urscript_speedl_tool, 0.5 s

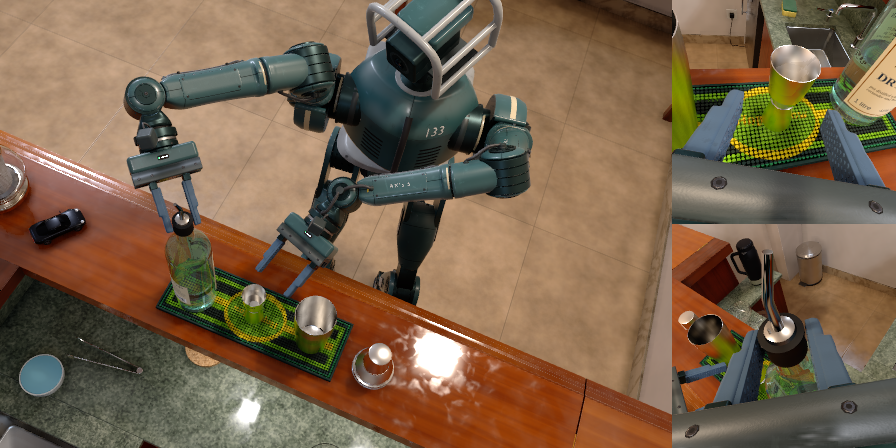R -149 975 539, 34 46 -82, -92 -1 -39, 35. L 9 1180 538, -59 46 -66, -75 -1 66, 65. Base. Camera 2335, 9 87 49, 99 -11 0

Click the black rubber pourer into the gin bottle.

speedl(in_tool([-0.035, 0.010, 0.021, 0.03, -0.06, 0.04]), a=5) # right
rq_move(220) # right
speedl(in_tool([0.000, 0.000, 0.000, 0.00, 0.00, 0.00]), a=5) # left
rq_move(105) # left
set_base([0.000, 0.000, 0.000])
